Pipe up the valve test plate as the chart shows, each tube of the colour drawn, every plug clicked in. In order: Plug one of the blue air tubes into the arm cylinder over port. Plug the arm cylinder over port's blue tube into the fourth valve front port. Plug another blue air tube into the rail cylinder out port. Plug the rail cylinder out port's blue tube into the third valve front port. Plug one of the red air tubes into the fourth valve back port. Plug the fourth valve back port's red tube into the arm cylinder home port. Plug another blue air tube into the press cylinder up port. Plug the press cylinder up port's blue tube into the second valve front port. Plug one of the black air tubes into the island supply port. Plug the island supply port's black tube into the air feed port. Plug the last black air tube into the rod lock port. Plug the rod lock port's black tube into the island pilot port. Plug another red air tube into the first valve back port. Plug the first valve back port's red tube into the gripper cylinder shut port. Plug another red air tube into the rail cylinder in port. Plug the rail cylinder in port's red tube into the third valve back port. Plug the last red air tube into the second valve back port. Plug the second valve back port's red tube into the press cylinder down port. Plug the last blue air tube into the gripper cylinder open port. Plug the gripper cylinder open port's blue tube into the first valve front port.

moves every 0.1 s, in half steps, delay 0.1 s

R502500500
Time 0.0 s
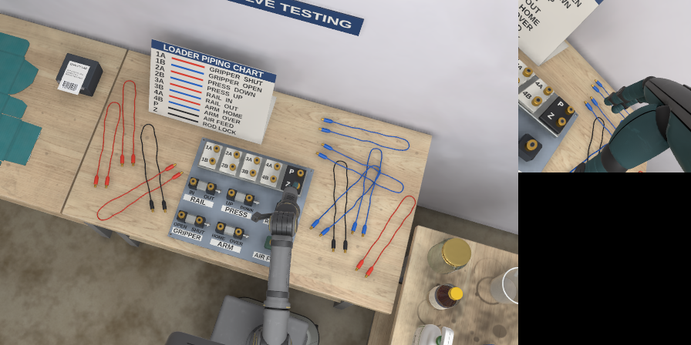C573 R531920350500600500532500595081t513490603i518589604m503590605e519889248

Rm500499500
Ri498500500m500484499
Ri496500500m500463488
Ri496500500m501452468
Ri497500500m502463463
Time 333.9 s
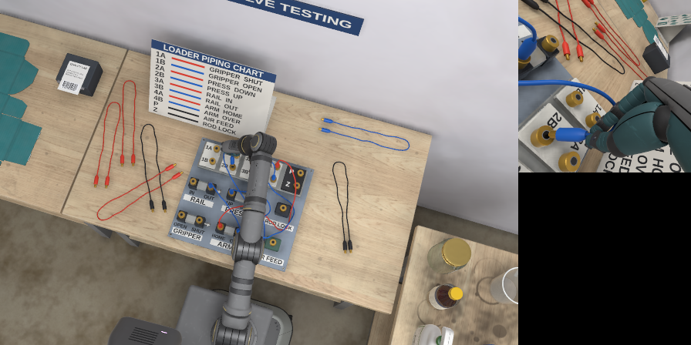C573 R489965403502600508404500529000t513532605i514544606m506538553e503929318

hold
hold
R500500498
R499504498
R499506498
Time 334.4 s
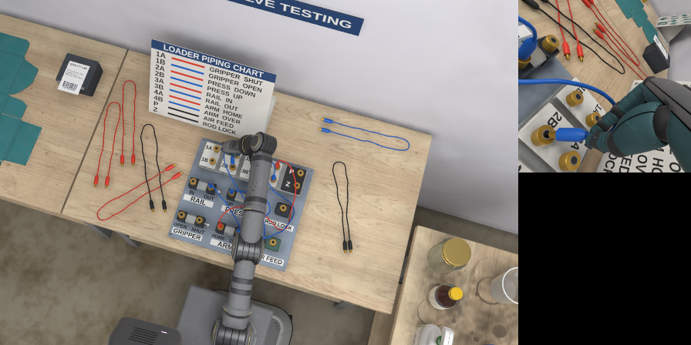C573 R489965403502600508404500529000t513532605i514544606m506538553e503929318

R499508498
R500508498
R502508499
R502508499
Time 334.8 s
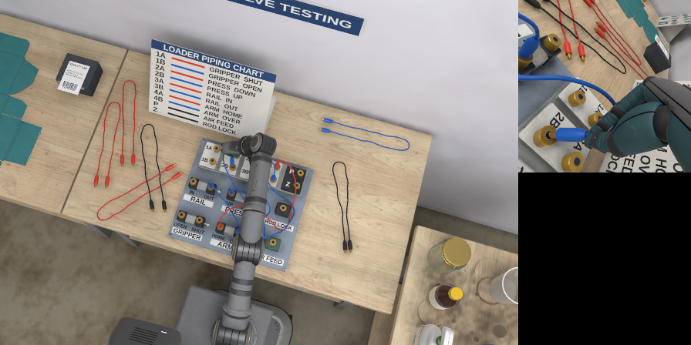C573 R489967403502600508404500529000t513532605i514544606m506538553e503928317

R501506496
R501504496
hold
hold
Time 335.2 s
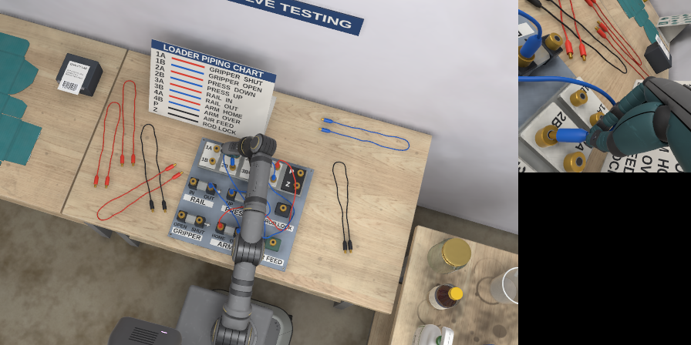C573 R489967402502600508404500529000t513533605i514543605m506538553e503927317

hold
R501502494t500512496i501490496
R502500490t500511497
R501500486t500510497i501491497
R502500482i501491497
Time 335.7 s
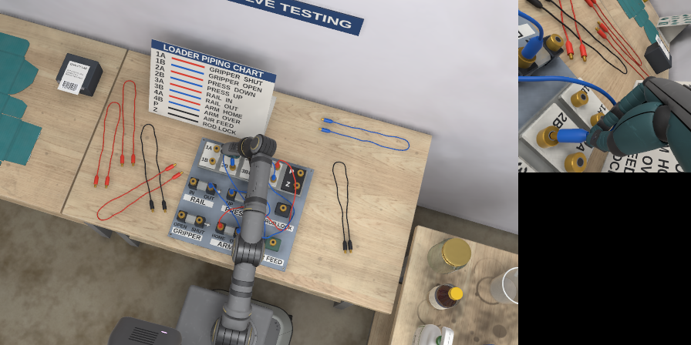C573 R489967402502600508404500529000t513534605i514543606m506538553e503925316

R501500480t500509497i501491497m500500501
R501502478
R501504480t500509497i501492497m500500502
R502506482
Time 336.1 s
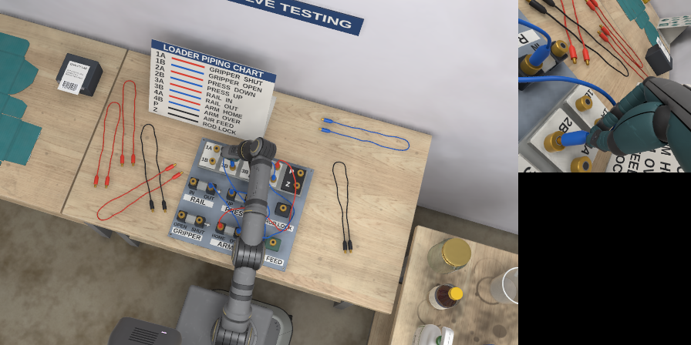C573 R489967399502600509404500529000t513533605i514543605m506538554e503920313

Rt500509497
hold
Rt500510497
R502506499498500500500m500499501
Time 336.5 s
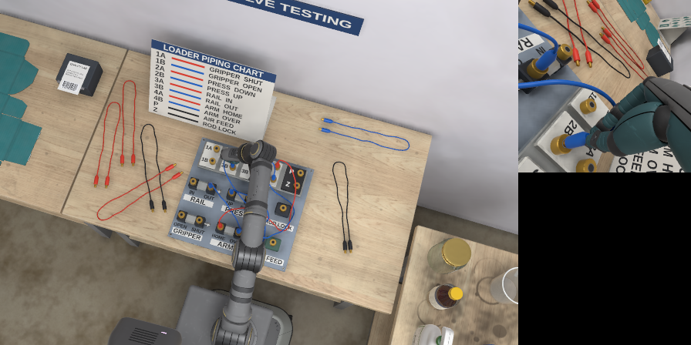C573 R489967397502600509404500529000t513533605i514542605m506538555e503917311

hold
hold
R502512500
R502518500
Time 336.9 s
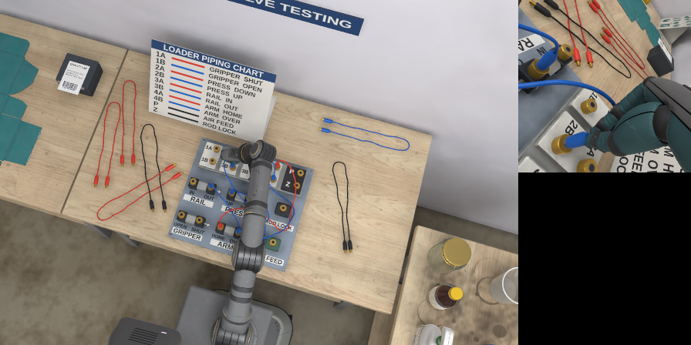C573 R489967397503600508404500529000t513533605i514542605m506537556e503917311

R502524500
R502528500
R502530500
R502534500
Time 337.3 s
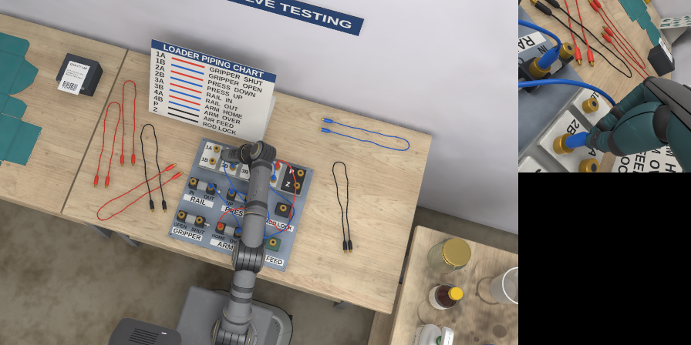C573 R489968397503600509404500529000t513533605i514542605m506537556e503917311

hold
R501526502
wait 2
R502518500t501508498i501494498
R502512500t501502499i500500499m500500503
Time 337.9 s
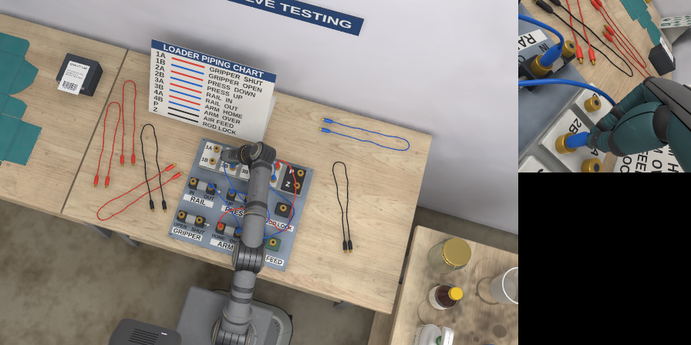C573 R489969397503600509404500529000t512533605i514542605m506537556e503917311

R502504500t500495499i499507500m499500505
R500496498t501493499i499511500m499500505
R498482489500500500500t501492500i499511499m500500504
R493460476t502493500i499510499
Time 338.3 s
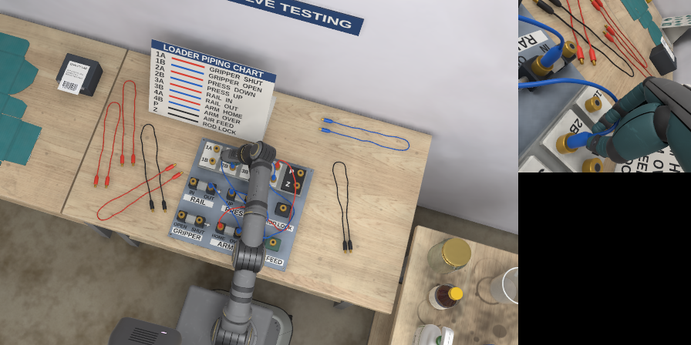C573 R489969397503600508404500529000t512529604i514548605m505537561e503917311

R493430461t501497500m500500502
R500408449500498500500i499506500m500500501
R526418432493492502500t500501500
R552440420489488504500i500499501
